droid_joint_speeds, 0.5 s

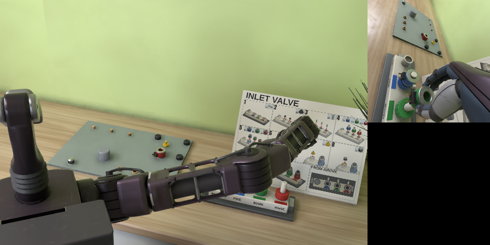R joints 54 114 -71 56 146 -78 -82, 204 -646 137, 0 0 -100, 94 34 0, 28, tips 13 18 104, 20 58 105, 6 59 105, -8 36 47, -18 35 42. Torso joints 658. Base. Camera -636 -28 877, 79 -33 -51, -36 -93 5

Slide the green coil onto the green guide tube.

[0.00, 0.00, 0.00, -0.01, 0.00, -0.01, -0.01, 0.83, 0.000, 0.000, 0.000, 0.000, 0.000, 0.000, 0.000, 0.000, 0.000, 0.000, 0.000, 0.000, 0.000, 0.000, 0.000, 0.000, 0.001, 0.001, 0.000]
